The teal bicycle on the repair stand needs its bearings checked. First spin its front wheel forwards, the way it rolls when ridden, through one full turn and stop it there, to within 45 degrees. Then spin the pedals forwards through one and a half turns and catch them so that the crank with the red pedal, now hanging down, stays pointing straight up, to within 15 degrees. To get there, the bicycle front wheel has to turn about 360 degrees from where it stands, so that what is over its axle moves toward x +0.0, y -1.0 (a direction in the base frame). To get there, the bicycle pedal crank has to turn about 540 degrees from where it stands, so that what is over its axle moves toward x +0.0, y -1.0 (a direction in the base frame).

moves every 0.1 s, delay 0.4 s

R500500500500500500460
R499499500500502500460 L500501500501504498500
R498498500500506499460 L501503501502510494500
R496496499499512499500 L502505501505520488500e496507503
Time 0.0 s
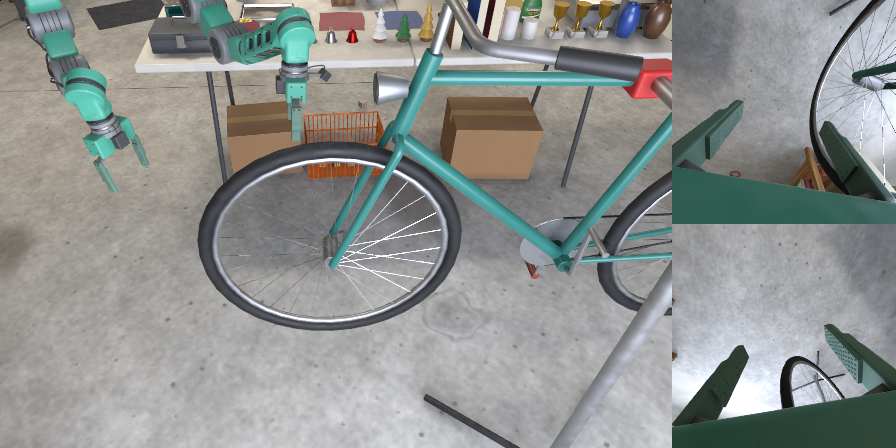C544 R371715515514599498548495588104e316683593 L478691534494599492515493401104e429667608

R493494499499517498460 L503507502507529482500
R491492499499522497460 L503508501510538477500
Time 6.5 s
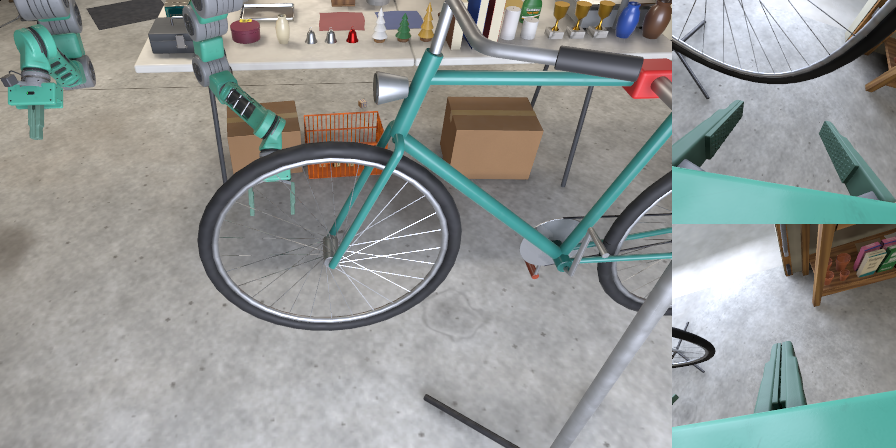C544 R322689511503569428400500495000e300701630 L460758523503572430400500495104e403706645

R500523500e500525498 L500523500e500525500
R500518500e501524495 L500518500e500524500
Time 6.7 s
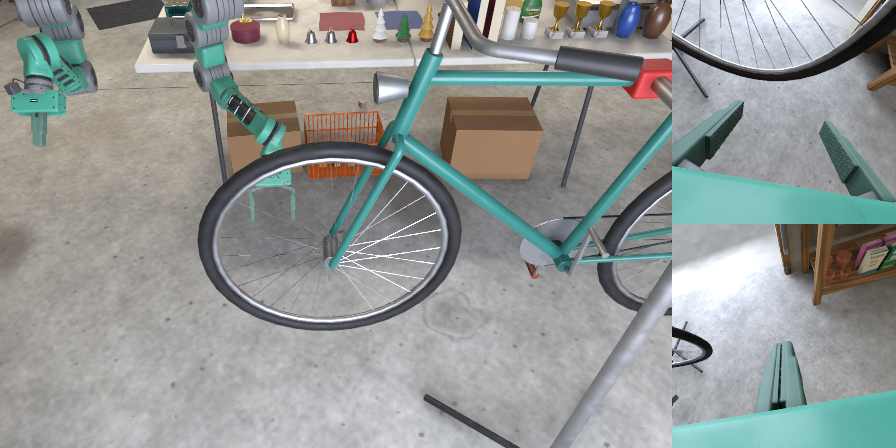C544 R322694511503569428400500495000e300706630 L459763524503572430400500495104e403711645

R500511500e501516495 L500511500e500517500
hold
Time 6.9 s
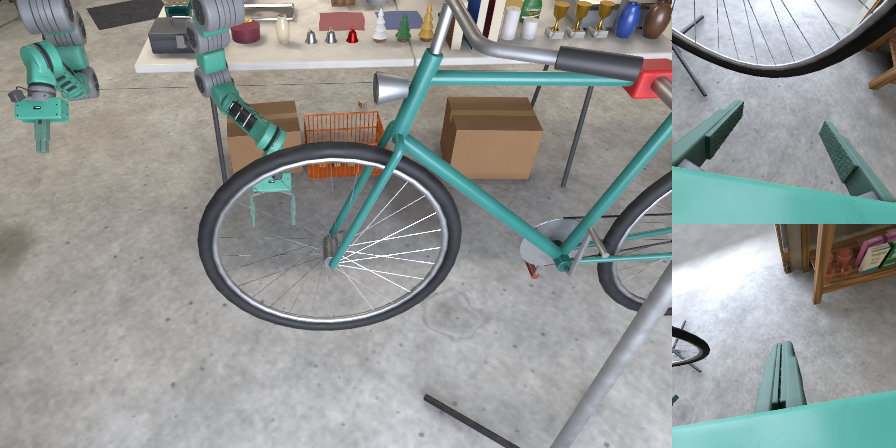C544 R322700511503569428400500495000e300714630 L460769523503572430400500495104e403718645

hold
hold
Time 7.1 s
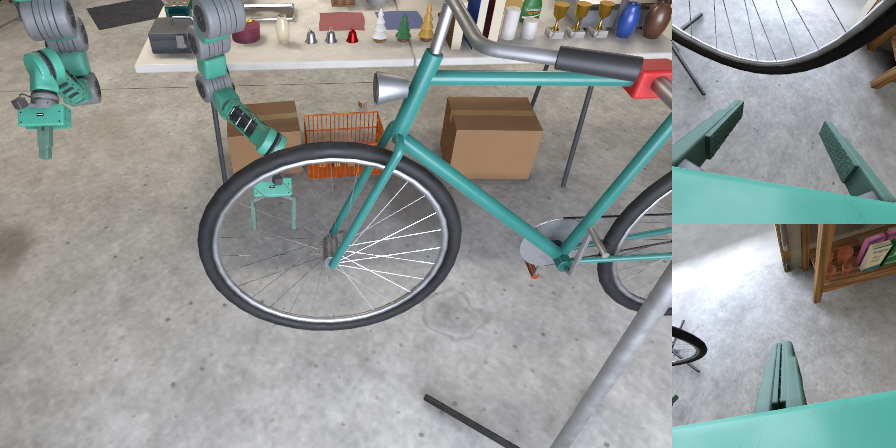C544 R322704511503569428400500495000e300716630 L460772524503572430400500495104e403720645

hold
hold
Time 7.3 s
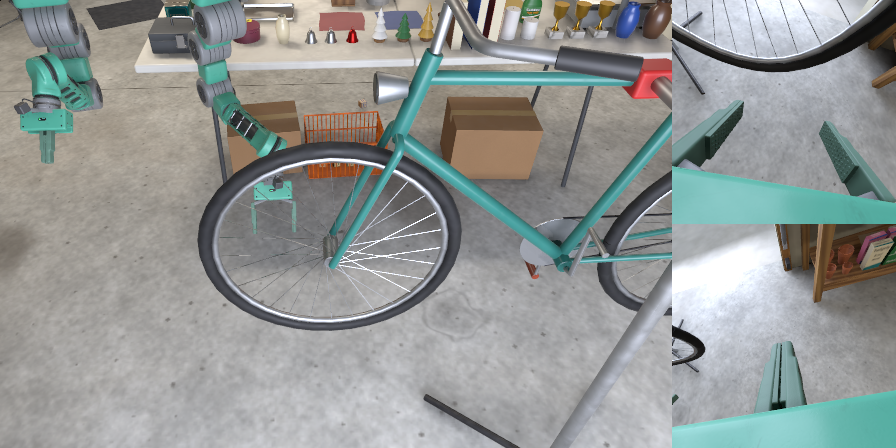C544 R322706511503569428400500495000e300720628 L460775523504572430400500495104e403725645

hold
B500503500
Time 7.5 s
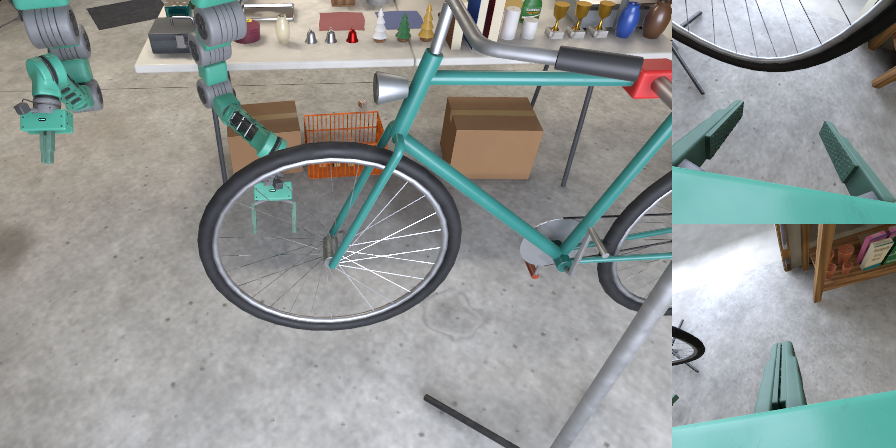C544 R322706511503569428400500495000e300720628 L460774523504572430400500495104e403725645

B500508500
B500514500
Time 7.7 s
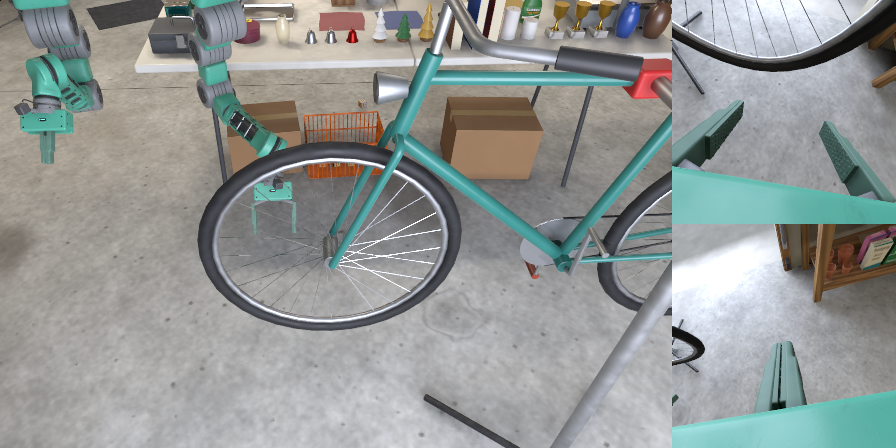C544 R322706511503569428400500495000e300720629 L460775524503572430400500495104e403725645

B500521500
B499527500
B499533500
